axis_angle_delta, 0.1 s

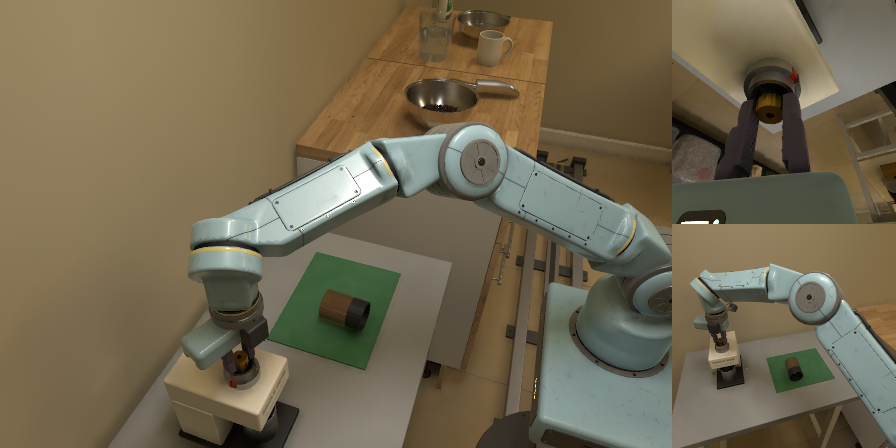R 613 357 203, 0 1 -100, -39 -92 -1, 22. Base. Camera 340 717 813, 27 -71 -65, -94 -35 0

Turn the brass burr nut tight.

position: -0.1 -0.1 0.0; rotation: 0.00 0.00 -1.00 2.0; gripper: 0.0
base: 0.0 0.0 0.0
